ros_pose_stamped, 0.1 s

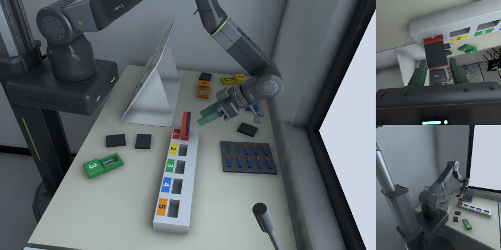R 541 -106 128, -75 -6 -66, -2 -99 12, 44. Base. Camera 593 -806 675, -11 76 -64, 98 19 5
pose: {position: {x: 0.5406, y: -0.1059, z: 0.1282}, orientation: {x: 0.910, y: -0.031, z: -0.411, w: 0.049}}
gripper: {position: 0.0439}
base: {forward: 0.0000, left: 0.0000, turn_left: 0.000}

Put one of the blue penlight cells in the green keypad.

pose: {position: {x: 0.5606, y: -0.1176, z: 0.1168}, orientation: {x: 0.927, y: -0.140, z: -0.339, w: 0.080}}
gripper: {position: 0.0202}
